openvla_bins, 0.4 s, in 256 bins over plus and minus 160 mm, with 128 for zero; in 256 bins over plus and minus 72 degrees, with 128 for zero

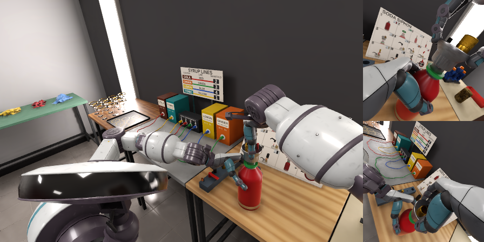R 261 98 742, 11 89 44, 23 -45 86, 66, tips 22 13 153, 30 98 154, 6 99 154. L 283 237 804, 62 67 -41, -75 35 -56, 84, tips 21 -6 153, 30 -109 155, 5 -112 154. Base. Camera 1577, -11 -90 -43

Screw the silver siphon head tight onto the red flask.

127 127 129 128 128 128 109 128 128 128 128 128 128 128 128 128 128 128 128 128 128 128 149 128 128 128 128 128 128 128 128 128 128 128 128
